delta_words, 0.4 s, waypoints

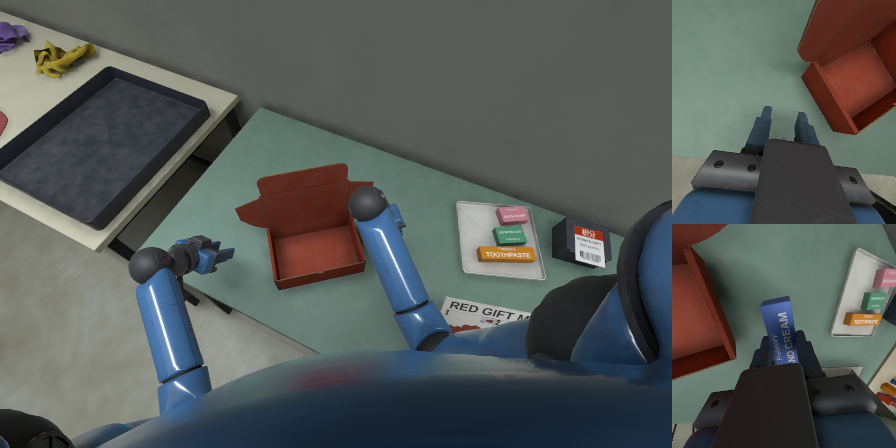R 144 753 388, 36 92 17, 89 -40 24, 34. L -298 772 349, 29 80 52, 89 -4 -45, 35. Base. Head -12 61. Camera 903, 0 87 48, 100 0 0

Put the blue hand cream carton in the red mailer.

R left 132 down 32 away 18 tipnear 10 cw 3 tipleft 22 close 4 L away 1 tipaway 0 B500500500
